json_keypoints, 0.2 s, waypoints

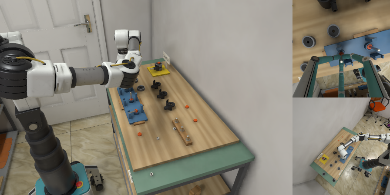R 525 176 89, 0 0 -100, -81 -59 0, 4, tips 0 -8 200, 8 5 199, -6 4 200. Base. Camera 154 -884 782, 35 73 -59, 89 -45 -3
{"arm": {"points": [525.6, 176.3, 208.8, 534.9, 182.7, 88.7, 515.6, 168.8, 88.9], "thumb": [0.0, -8.3, 199.5], "index": [8.4, 4.6, 199.4], "middle": [-6.0, 3.9, 199.8]}, "base": [0.0, 0.0, 0.000]}

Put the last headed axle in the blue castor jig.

{"arm": {"points": [525.0, 176.7, 204.7, 533.0, 182.1, 84.6, 516.8, 170.4, 84.7], "thumb": [0.0, -3.0, 197.1], "index": [0.8, 0.9, 196.2], "middle": [1.7, 0.4, 196.8]}, "base": [0.0, 0.1, 0.000]}
